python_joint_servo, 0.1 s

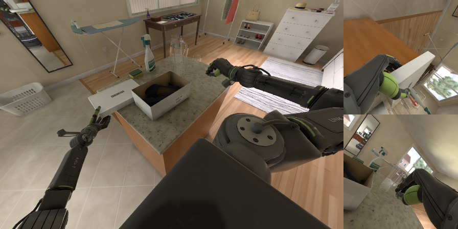R joints 88 130 -100 113 9 -1 76, 324 -627 188, 63 -21 -75, 72 -21 66, 0, tips 15 41 124, 21 51 126, 4 49 125, -12 51 122, -27 53 110. L joints 47 0 -51 46 -115 15 -49, 688 -101 21, 58 -77 26, -37 3 93, 63, tips 15 -9 124, 21 -88 126, 4 -86 125, -12 -86 122, -28 -87 109. Torso joints 461. Camera 74 -60 531, 44 -47 -77, -73 -68 0
right.servo_j([1.533, 2.266, -1.750, 1.972, 0.160, -0.012, 1.330])
right.gripper.move(0.000)
right.move_thumb(0.015, 0.041, 0.124)
right.move_index(0.021, 0.051, 0.126)
right.move_middle(0.004, 0.049, 0.125)
right.move_ring(-0.012, 0.051, 0.122)
right.move_little(-0.027, 0.053, 0.110)
left.servo_j([0.825, -0.008, -0.887, 0.807, -2.001, 0.264, -0.858])
left.gripper.move(0.063)
left.move_thumb(0.015, -0.009, 0.124)
left.move_index(0.021, -0.088, 0.126)
left.move_middle(0.004, -0.086, 0.125)
left.move_ring(-0.012, -0.086, 0.122)
left.move_little(-0.028, -0.087, 0.109)
torso.move(0.461)

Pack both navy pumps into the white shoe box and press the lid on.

right.servo_j([1.532, 2.267, -1.750, 1.973, 0.160, -0.012, 1.330])
right.move_thumb(0.015, 0.045, 0.123)
right.move_index(0.021, 0.048, 0.125)
right.move_middle(0.004, 0.048, 0.124)
left.servo_j([0.834, -0.024, -0.884, 0.785, -2.013, 0.263, -0.847])
left.gripper.move(0.054)
left.move_thumb(0.015, -0.013, 0.124)
left.move_index(0.021, -0.084, 0.126)
left.move_middle(0.004, -0.081, 0.125)
left.move_ring(-0.012, -0.081, 0.122)
left.move_little(-0.028, -0.083, 0.109)
